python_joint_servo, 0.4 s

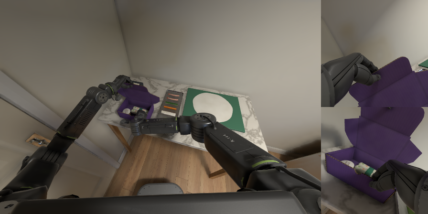R joints 58 -1 -99 76 5 -73 122, 532 137 65, 29 29 -91, 93 -30 21, 0, tips 13 34 104, 17 45 105, 3 44 106, -11 44 102, -23 44 92. L joints 32 38 -29 98 52 -28 8, 637 156 257, 51 -46 -73, -72 24 -65, 0, tips 14 -33 104, 19 -44 106, 3 -44 104, -11 -42 103, -23 -44 92. Torso joints 841. Base. Head -2 50. Camera 130 0 657, 64 -2 -77, -3 -100 0
right.servo_j([1.017, -0.026, -1.724, 1.320, 0.089, -1.276, 2.131])
right.gripper.move(0.000)
right.move_thumb(0.013, 0.034, 0.104)
right.move_index(0.017, 0.045, 0.105)
right.move_middle(0.003, 0.044, 0.106)
right.move_ring(-0.011, 0.044, 0.102)
right.move_little(-0.023, 0.044, 0.092)
left.servo_j([0.558, 0.666, -0.511, 1.713, 0.914, -0.496, 0.148])
left.gripper.move(0.000)
left.move_thumb(0.014, -0.033, 0.104)
left.move_index(0.019, -0.044, 0.106)
left.move_middle(0.003, -0.044, 0.104)
left.move_ring(-0.011, -0.042, 0.103)
left.move_little(-0.023, -0.044, 0.092)
torso.move(0.841)
base.move(0.000, 0.000, 0.000)
head.move(-0.030, 0.878)

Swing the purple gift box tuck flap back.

right.servo_j([1.018, -0.028, -1.721, 1.313, 0.093, -1.274, 2.131])
right.move_thumb(0.015, 0.050, 0.097)
right.move_index(0.017, 0.035, 0.101)
right.move_middle(0.004, 0.039, 0.102)
right.move_ring(-0.010, 0.040, 0.100)
right.move_little(-0.022, 0.042, 0.091)
left.servo_j([0.485, 0.766, -0.715, 1.651, 1.026, 0.119, -0.004])
left.move_thumb(0.014, -0.050, 0.097)
left.move_index(0.016, -0.031, 0.101)
left.move_middle(0.003, -0.042, 0.103)
left.move_ring(-0.010, -0.038, 0.101)
left.move_little(-0.023, -0.041, 0.091)
head.move(-0.028, 0.878)
